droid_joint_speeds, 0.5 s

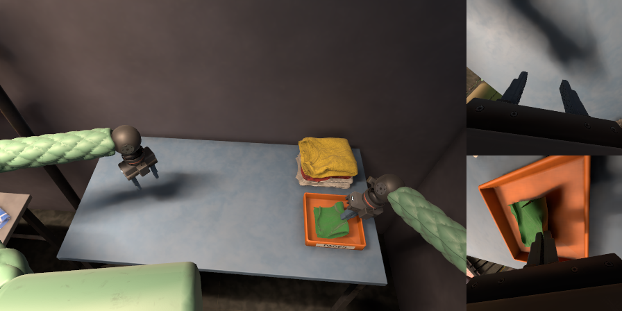R joints 74 64 -91 103 103 -66 20, 713 -341 60, -9 41 -91, 21 -89 -42, 3. L joints 90 73 -100 127 86 -77 -68, 592 345 163, 2 -9 -100, 84 -54 6, 59. Torso joints 681. Base. Camera 58 -144 1097, 60 20 -77, 30 -95 -1

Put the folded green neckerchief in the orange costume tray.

[-0.03, -0.01, -0.03, -0.02, -0.14, 0.02, 0.03, 0.95, 0.00, 0.00, 0.00, 0.00, 0.00, 0.00, 0.00, 0.47, 0.000, 0.000, 0.000, 0.000]
